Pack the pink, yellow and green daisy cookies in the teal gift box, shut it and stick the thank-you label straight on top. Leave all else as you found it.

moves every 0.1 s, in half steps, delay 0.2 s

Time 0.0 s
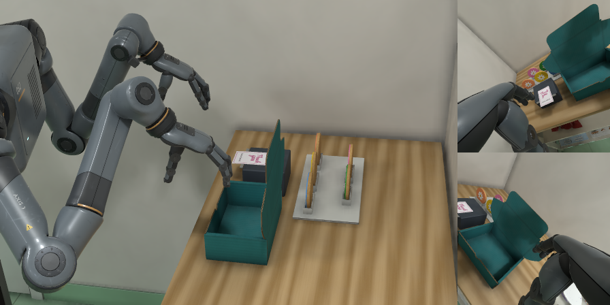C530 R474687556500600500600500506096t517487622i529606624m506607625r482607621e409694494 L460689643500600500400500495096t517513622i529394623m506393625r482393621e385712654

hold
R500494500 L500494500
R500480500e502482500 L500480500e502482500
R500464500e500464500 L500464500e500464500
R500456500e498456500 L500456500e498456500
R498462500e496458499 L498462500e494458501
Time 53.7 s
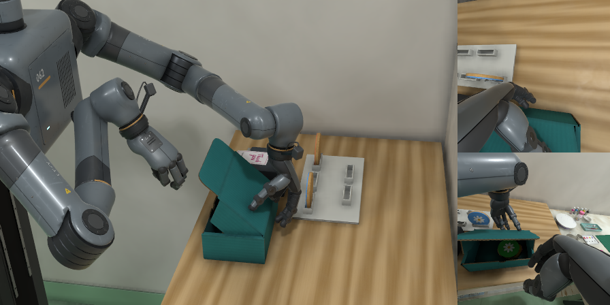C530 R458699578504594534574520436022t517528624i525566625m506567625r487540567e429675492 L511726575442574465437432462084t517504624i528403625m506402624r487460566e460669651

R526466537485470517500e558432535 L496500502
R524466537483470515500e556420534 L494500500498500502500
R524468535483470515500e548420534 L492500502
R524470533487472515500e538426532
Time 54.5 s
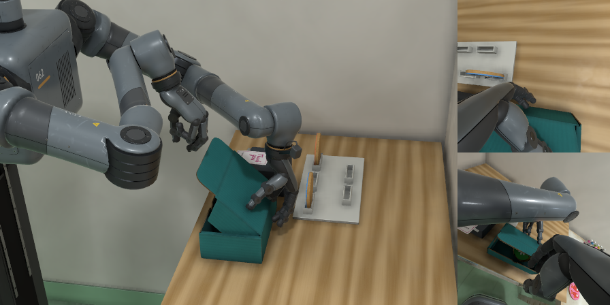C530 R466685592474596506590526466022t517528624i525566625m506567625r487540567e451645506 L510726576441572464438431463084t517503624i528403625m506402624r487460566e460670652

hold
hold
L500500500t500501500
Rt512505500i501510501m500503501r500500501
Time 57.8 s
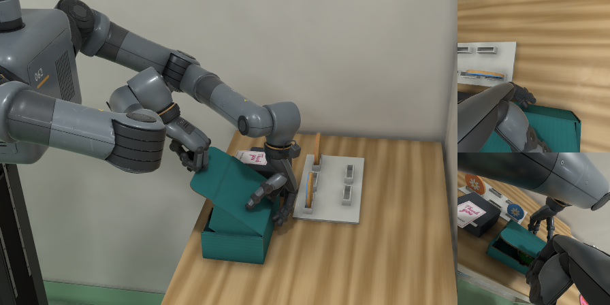C530 R468706593490599502594511466000t526542581i523541620m506544575r487540567e453642510 L510725576441572464438431463085t517504624i528403625m506401624r487460566e460669652

Rt499501499i501508503 Lm500503501
Ri501509504
R508508496500500500500
R512520495498502492500t499501500i501509504 L500502502498500504500m500504500
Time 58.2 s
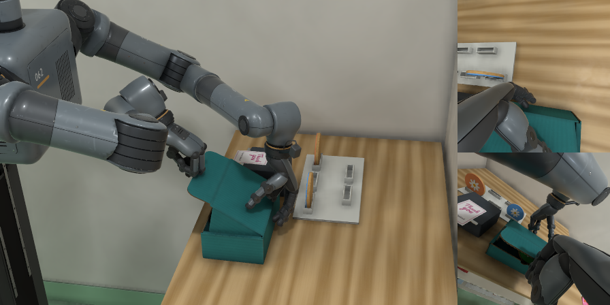C530 R467709593495600501594505466000t524543581i523541621m506544575r487540567e453643512 L510725576441573464438431463086t517504624i528403625m506401625r487460566e460669652

R518534493495504482500i501509503 L500502502496500506500
R522544493495504476500
R522546493495502472500 L496506504500498506500m500507501
R526544493495502470500m500500501e501514528 Lm500510501
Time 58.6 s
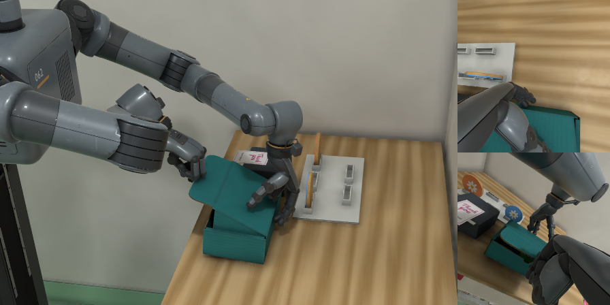C530 R469715593507600499594493466000t523544581i523540620m506544574r487540567e453646515 L511725575440571463438430465088t517504624i528403625m506397624r487460566e460669652

R530540493495502470500i501511505m500500502 Lm500513502
R532532493497502478500 Lm500517502
R532528491 L488504503504496504500m500520502
R524524493502502510500 L490502498508496498500m500520502
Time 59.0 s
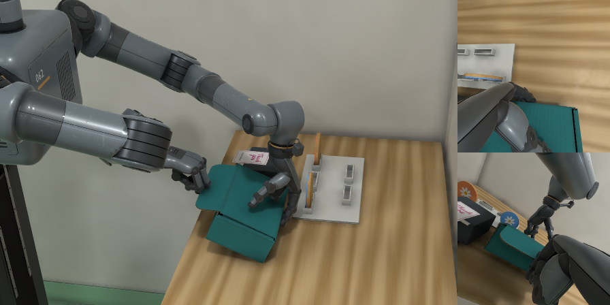C530 R474722592528596495590472467000t523544581i523542621m506544575r487540567e453649521 L511726576440571463438430466090t517504624i528403625m506393623r487460566e460670652

R516522493505502524500i500505502 L490500494510498492500m500519501
R504522496505502532500i500504501e497498476 L486502491513498481500t500499500m500509500
R498526498505500532500i500499500m500502501e497498480 L482506491517498475500m500505500
R498528500505500524500i500497499 L480510493519498473500
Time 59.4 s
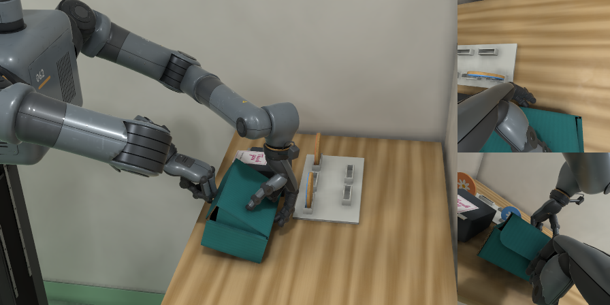C530 R475727592515599497593485465000t523544581i524550625m506542574r487540567e453650518 L510726576447578467433437461086t517504624i528403625m506401625r487460566e459670653

R498524498503500514500i500496499 L482512495519498475500
R494512498i500498499m500504503 L486512495513498483500m500508500
R490500500m500504504 Lm500509500
R480490503500500498500m500503503 L492510498504498498500t502497501m500509500
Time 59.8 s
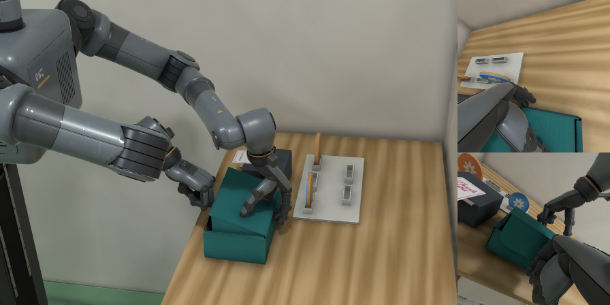C530 R472732592504600499594496465000t523544581i524548624m506542573r487540567e452652517 L508727575462589476423455455088t515506623i528403625m506400624r487460566e459671653

R474480503500500494500i500501500m500503503 L494508498504498496500t503496501
R478462493498500494500m500502502e506482496 L494506498506498494500m500508500
R487448483498500496500m500501501 L494504498506498494500t502495501e504496500
R497460484500500498500m500498499 Lt502494501
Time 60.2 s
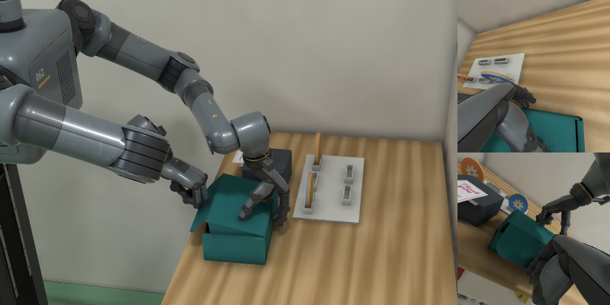C530 R468728592508600499593492465000t523543581i523547624m506546577r487540567e452651517 L507729575464591478422458454087t516507623i528403625m506405624r487460566e458671653

Rm500498498 Lt502494502m500503501
Lt502493502m500502501
Lm500501501
R498498500 Lt502493501
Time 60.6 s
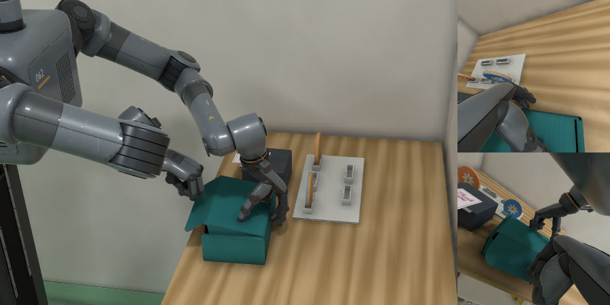C530 R467723590509600499593491465000t523543581i523547624m506544575r487540567e453648514 L507729574465592479421460453085t517506623i528403625m506406625r487460566e459670653

R496494498 L500504500500500502500t502493501m500500499
R494490498 L502504500498498506500t502493501m500500499
R490480496500498500500 L508500500492498510500m500499500
R484470495500496500500 L512496499489498517500
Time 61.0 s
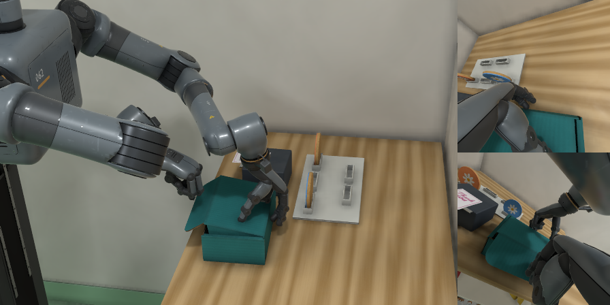C530 R466722590509600499593491465000t523543581i523547624m506544575r487540567e453648514 L507729574463591478422457453083t517504624i528403625m506405624r487460566e459670653

R478466493500494500500 L512494501487496523500t500498500m500499500
R478466493 L512492501485496525500t499501500m500499500
R484474497500496500500 L506492502485498523500t499504499
R490484498 L498492504487500519500t499504499m500499500
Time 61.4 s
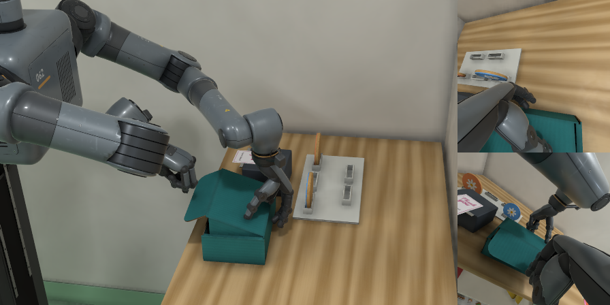C530 R462715589509600499594491468000t523543581i523547624m506544575r487540567e453645511 L509727574451581469431442457080t518500624i528403625m506404625r487460566e460670652

R496492498 L494496506491500514500
L496498506494500510500
hold
hold
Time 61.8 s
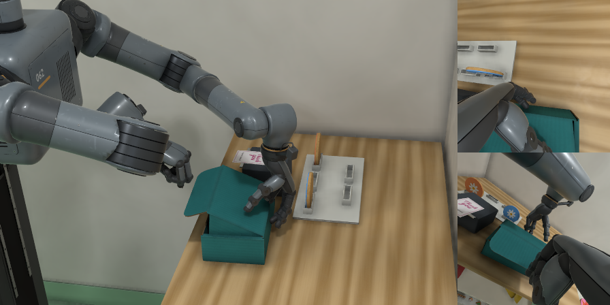C530 R461712588509600499595491469000t523543581i523547624m506544575r487540567e453644511 L508726575442572463439431461084t517503623i528403625m506402625r487460566e459670652

R496510504500500496500e503500514
R494520510498500492500
R495534514497500486500
R495544516497500480500
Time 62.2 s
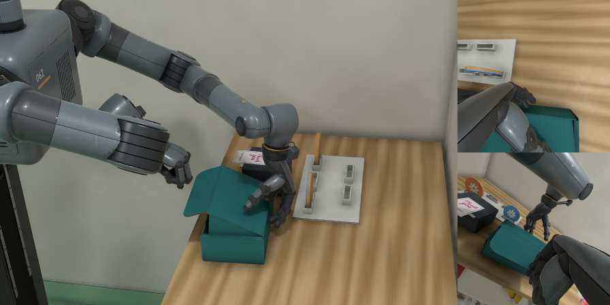C530 R460715589512599498595488469000t523543581i523547624m506544575r487540567e453645513 L508726575441572463439431462084t517504623i528403625m506402624r487460566e459670652

R504538510497500478500
R516528501499500482500
R526514497500500490500e502494508
R532498495
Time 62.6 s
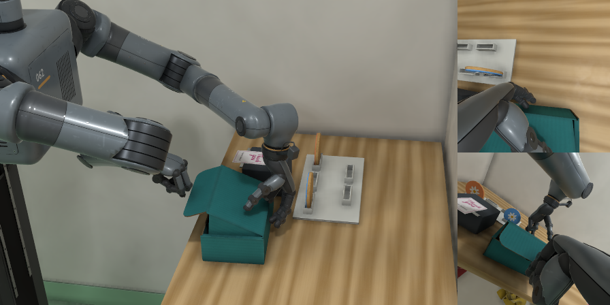C530 R462722591525597496592475470000t523543581i523547624m506544575r487540567e453649520 L508726575441572463439431462084t517504623i528403625m506402624r487460566e459670652

R534486494
R534484494i500502501
R532490495
R530496495 L498500500
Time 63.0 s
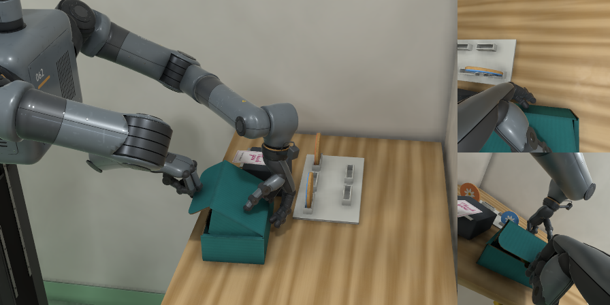C530 R469721590527596496591473470000t523543581i523546623m506544575r487540567e454646519 L508726575442572463439431462085t517504623i528403625m506402624r487460566e459670652

R528504495
R526510495
R520516495500500502500e500498500 Lm500503501
R516518497e500500500 Lt499500501
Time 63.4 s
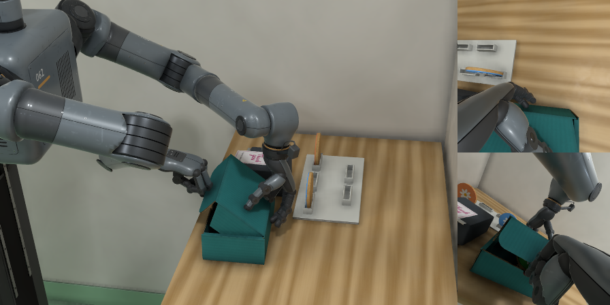C530 R475721589527596496591473470000t523543581i524548624m506543574r487540567e454645517 L509725575442572463439431462086t518504623i528403625m506401624r487460566e460670652

Ri500499500m500501502e500500498
Lm500504500
hold
Rm500502502 Lt500500499m500504500
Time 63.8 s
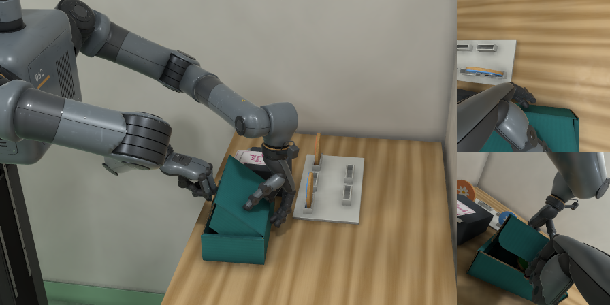C530 R476723589527596496592473470000t523544581i524548624m506543574r487540567e454645518 L508725575442573463438431462086t517505624i528403625m506401625r487460566e459670652

R502504498 Lt500499499
R502506498500500504500 Lm500505500
R502516498503500512500 L496502498502500498500
R500526498503500522500 L494504498506500492500
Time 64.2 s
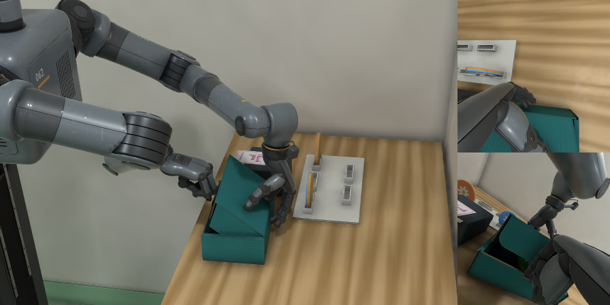C530 R476723589526596496592474470000t523544581i524547624m506544575r487540567e454645518 L508726575442573463438431462085t517504623i528403625m506401625r487460566e459670652

R496532500503500530500 L490506494513498483500
R492532500505500530500 L486510493519498475500
R492528500505500522500e498504490 L486510493519500473500
R492522500503500512500 L484512493517500475500t500499501
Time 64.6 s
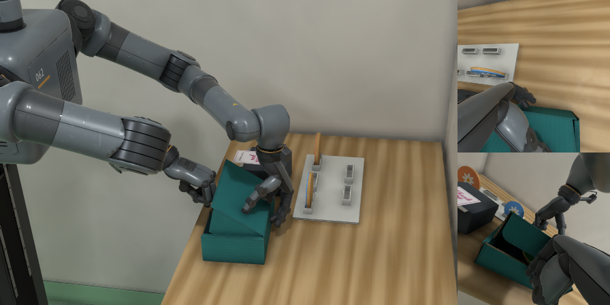C530 R474729590509600499595491469000t523544581i524547624m506544575r487540567e453647515 L507727574452582469431443456085t517505623i528403625m506403624r487460566e459670653

R490512500 L486514495511500483500
R484500501m500502501 L488514497508500492500
R476488503500498498500 L492512498506498494500t501496501
R470480501500500494500 L492510498t501495502
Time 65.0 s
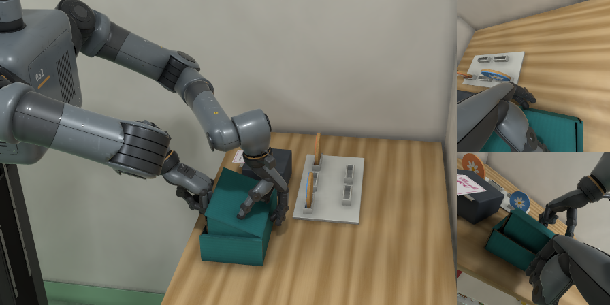C530 R472732590505600500595496469000t523544581i524547624m506544575r487540567e453649515 L507727574462589475424454453087t516507623i528403625m506404624r487460566e459671653

R476462493500500494500e504482494 L492510498506500494500
R487450483m500499499 L496508498506500494500t502494501m500501501
R497464484 Lm500500501
R500486494498500500500 Lt502494501
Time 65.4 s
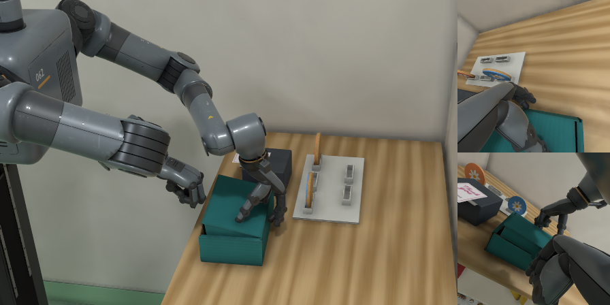C530 R467726589509600499595492469000t523544581i524547624m506545576r487540567e453647515 L506728573465591478423459452085t516506624i528403625m506405624r487460566e459671653

R500498500m500499500 Lt502494501
Lm500500499
Lt503494501
Lt503493501m500499500
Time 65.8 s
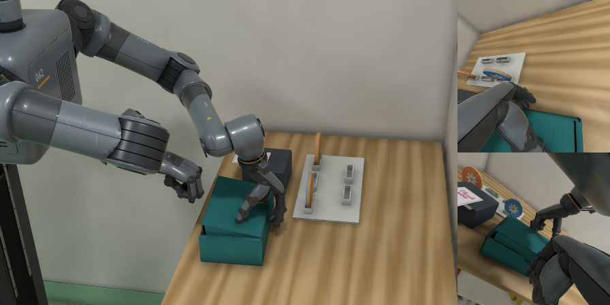C530 R467723588509600499595491469000t523544581i524547624m506544575r487540567e453645512 L506729573465591478423459452085t516506623i528403625m506404625r487460566e459671652

L500504500500500498500
L502504496496504496500
L508502492490510490500t503493501e484518509
L517496487481518483500e471532515
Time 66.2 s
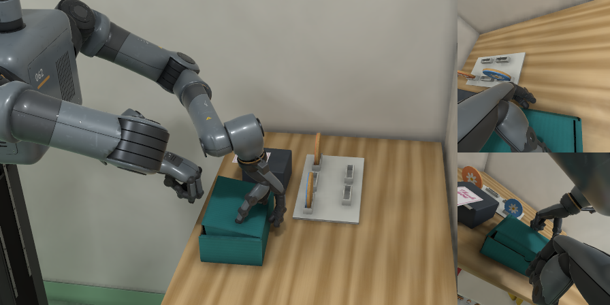C530 R466723588509600499595491469000t523544581i524547624m506544575r487540567e453645512 L506729573466591477422459453085t517504623i528403625m506403625r487460566e458671653

L526488489477526475500e457542522
L534478500474532465500e445548529
L541466516476534455500t499503500e432552535
L548456542484532447500t498505500e422552538
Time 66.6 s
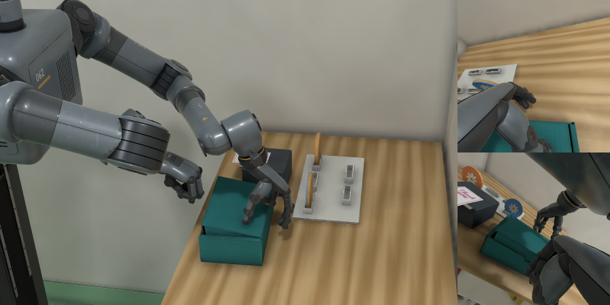C530 R467723587508600499595492469000t523544581i524547624m506544575r487540567e453645512 L511726570476592468409468475079t519498624i528403625m506403625r487460566e450680657

L551448568493528438500e412550538
L550444592507524432500e406544536
L541442610519520431500e403536534
L529444619529516435500e407528530
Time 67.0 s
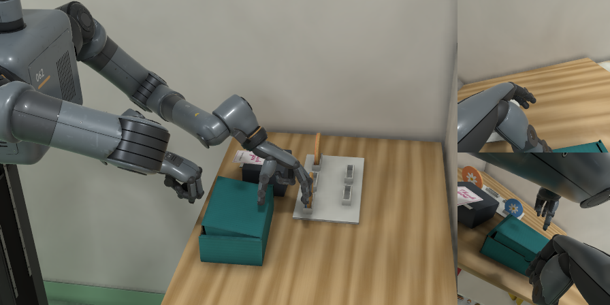C530 R467723588508600499595492469000t523544581i524547624m506544575r487540567e453645512 L523715584509593465400509498084t517503624i528403625m506403625r487460566e432690665

L517448617535512440500e413520526
L507454604538508450500e427512521
L502464582534504462500e443506515
L499476556525502475500e460504508
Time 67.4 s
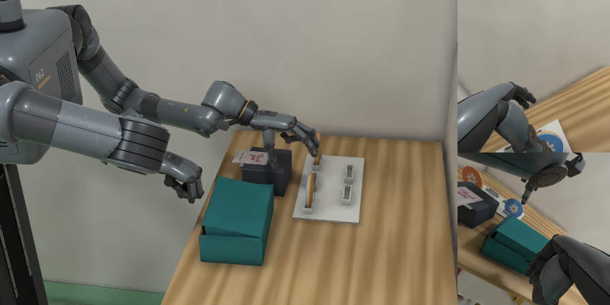C530 R466723588508600499595492469000t523544581i524547624m506544575r487540567e453645512 L528704608546587484414548515084t517503624i528403625m506403625r487460567e414694672

L499486530513500487500
hold
hold
hold
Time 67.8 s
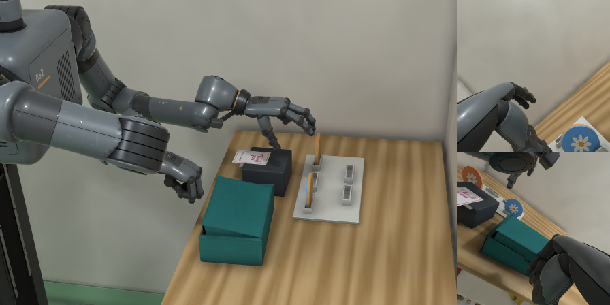C530 R467723588508600499595492469000t523544581i524547624m506544575r487540567e453645512 L529700617556582494420556522084t517503624i528403625m506403625r487460566e409694673

hold
L498500502502500498500
L498498508506502494500
L501492520517504487500e486500503
L500488536533506478500e476500505
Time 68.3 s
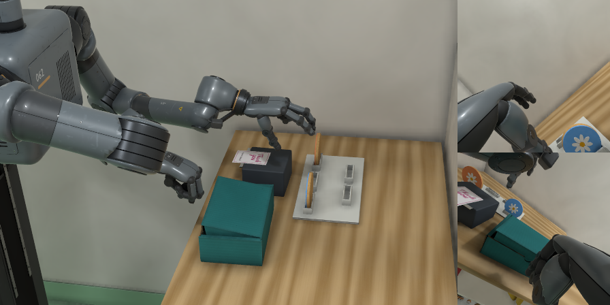C530 R467723588508600499595492469000t523544581i524547624m506544575r487540567e453645512 L529700617558581495422557524084t517503624i528403625m506403625r487460566e408694673

L496482550551510470500e464500510
L489478561568514463500e455498514
L481474563584518458500e445494515
L471478561600522457500e437490515
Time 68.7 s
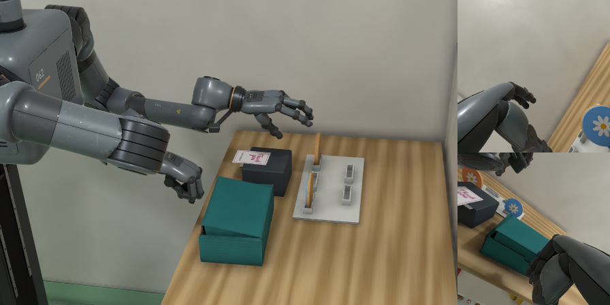C530 R467723588508600499595492469000t523544581i524547624m506544575r487540567e453645512 L528696628574565517437559551084t517503624i528403625m506403625r487460566e401694675

L462486554614524457500e433486515
L452498542624528460500e429482515
L441516529633534466500
L435536517635540472500
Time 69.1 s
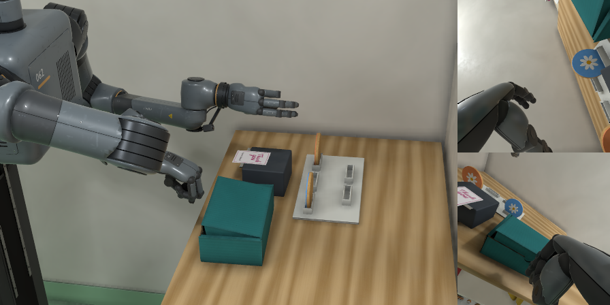C530 R467723588508600499595492469000t523544581i524547624m506544575r487540567e453645512 L522691640591520535460522589084t517503624i528403625m506403625r487460567e390692678

L428558511633544478500e432470511
L423576514628548486500e436468509
L419590518618548495500e442466509
L419594524602548501500e450466508
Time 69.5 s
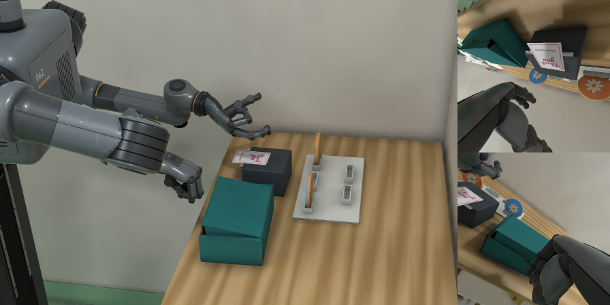C530 R467723588508600499595492469000t523544581i524547624m506544575r487540567e453645512 L505701642597478495488428568084t517503624i528403625m506403625r487460567e371684682

L423590528586544506500e458470508
L433576529568538509500e468474505
L441574531553528514500i501494499m500489499e476480503
L465554524533518511500t500501499i502481498m500492499e486488503
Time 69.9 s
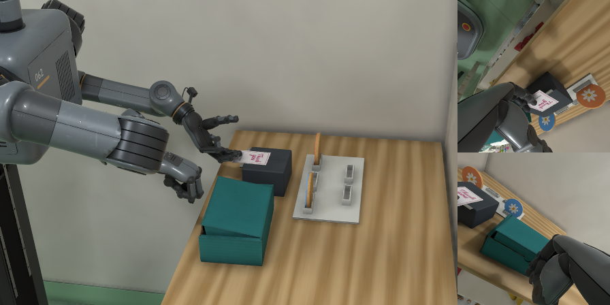C530 R466723587509600499595491469000t523544581i524547624m506544575r487540567e453645512 L488719646589497454502401511073t517503624i527419626m506409625r487460567e362677683

L490518510512508503500i501494499m500498500e496496502
L496502502i500499500
L498498498500500500500m500501500
hold
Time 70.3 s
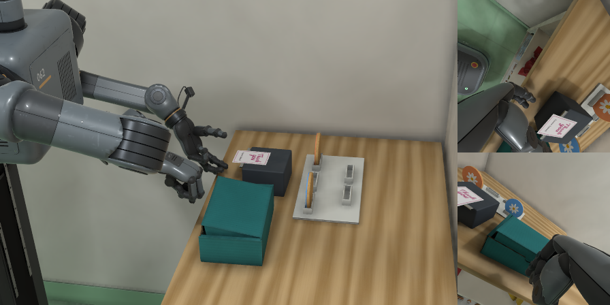C530 R467723588508600499595492469000t523544581i524547624m506544575r487540567e453645512 L483727649584509447507400495086t517504623i528401625m506402625r487460567e360676683

Li500501500
hold
hold
hold
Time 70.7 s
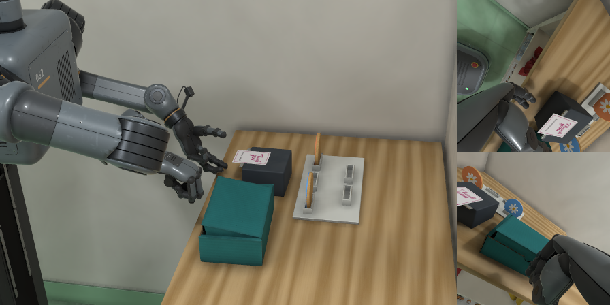C530 R467723588508600499595492469000t523544581i524547624m506544575r487540567e453645512 L483727649584509447507400495085t517504623i528403625m506403625r487460567e360676683

hold
L502500500
L502500500
hold
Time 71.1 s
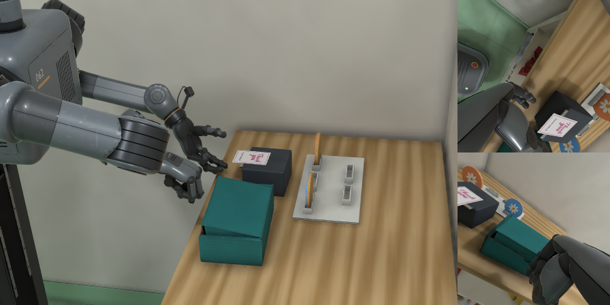C530 R466723588508600499595492469000t523544581i524547624m506544575r487540567e453645512 L483726649584509447507400495085t517504623i528403625m506403625r487460567e360676683

L502500500t500495500i500503500m500503500
L516504501500504500500t500494500i500504500m500505500
L530508499500506500500t500494500i500504500m500505500
L540508490500506500500t500494500i500504500m500505500
L541506482t499494500i500504500m500505500
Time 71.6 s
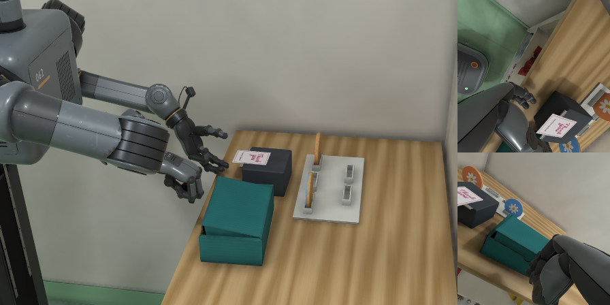C530 R466723588508600499595492469000t523544581i524547624m506544575r487540567e453645512 L485727649584509446507400495078t517500623i528406625m506405625r487460567e362677684

L531502483t499494500i500504500m500505500
L517502487t500495500i500504500m500505500
L508500494t500495500i500504500m500505500
Lt500495500i500504500m500505500
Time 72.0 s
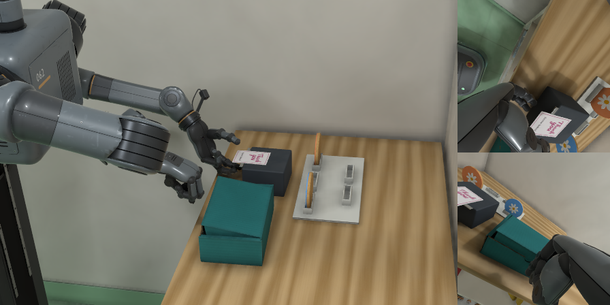C530 R467723588508600499595492469000t523544581i524547624m506544575r487540567e453645512 L493728646582508444507400495066t517493623i527410625m506411625r487460567e370681685

Lt500496500i500504500m500505500
Lt500496500i500504500m500505500
Lt500496500i500504500m500505500
Lt500496500i500505500m500505500
